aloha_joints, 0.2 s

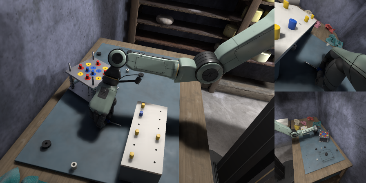R joints -7 35 60 35 -82 -70, 688 202 894, -1 0 -100, 23 97 0, 1, tips 22 40 128, 25 68 130, 8 53 86, -13 49 76. Torso joints 732. Base. Camera 547 664 1493, 5 -75 -66, -98 -17 12
[-0.129, 0.604, 1.046, 0.607, -1.427, -1.229, 0.00, 0.022, 0.040, 0.128, 0.025, 0.068, 0.130, 0.008, 0.053, 0.086, -0.013, 0.049, 0.076, 0.732, 0.000, 0.000, 0.000]

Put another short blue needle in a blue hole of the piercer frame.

[-0.129, 0.604, 1.079, 0.604, -1.455, -1.210, 0.00, 0.023, 0.043, 0.127, 0.025, 0.064, 0.129, 0.008, 0.053, 0.082, -0.013, 0.049, 0.073, 0.732, 0.000, 0.000, 0.000]
